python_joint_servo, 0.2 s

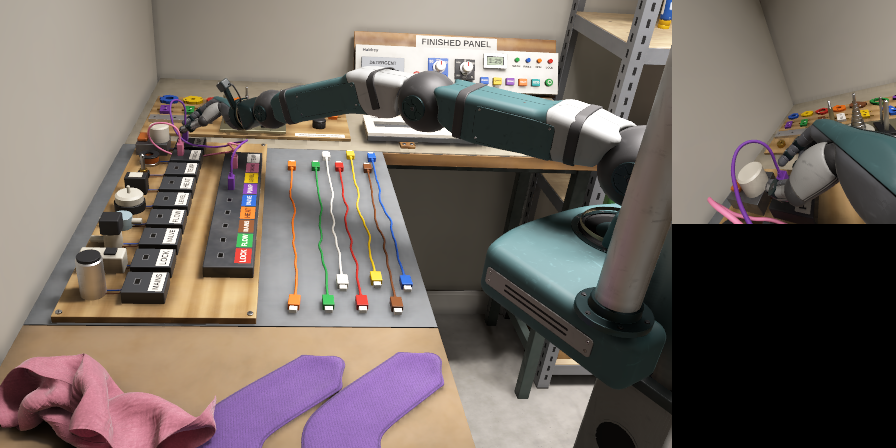R joints -20 83 30 -1 70, 892 346 75, 43 76 -49, 88 -48 2, 12, tips 15 28 124, 15 67 126, 6 44 74. Torso joints 626. Base. Camera -404 806 608, 72 -48 -49, -53 -85 6
arm.servo_j([-0.354, 1.446, 0.526, -0.019, 1.228])
arm.gripper.move(0.012)
arm.move_thumb(0.015, 0.028, 0.124)
arm.move_index(0.015, 0.067, 0.126)
arm.move_middle(0.006, 0.044, 0.074)
torso.move(0.626)
base.move(0.000, 0.000, 0.000)

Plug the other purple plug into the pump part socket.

arm.servo_j([-0.354, 1.439, 0.536, -0.022, 1.227])
arm.gripper.move(0.013)
arm.move_thumb(0.016, 0.027, 0.124)
